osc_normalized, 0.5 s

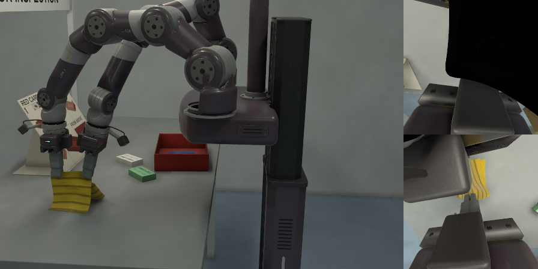R 423 51 105, 24 -1 -97, -6 -100 0, 3. L 516 47 102, 0 0 -100, 6 100 0, 2. Base. Camera 7 1346 580, 6 -96 -26, -100 -7 1

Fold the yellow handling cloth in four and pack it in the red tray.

[0.000, -0.003, 0.288, 0.000, 0.000, 0.000, 0.91, -0.001, -0.002, 0.291, 0.000, 0.000, 0.000, 0.91, 0.000, 0.000, 0.000]
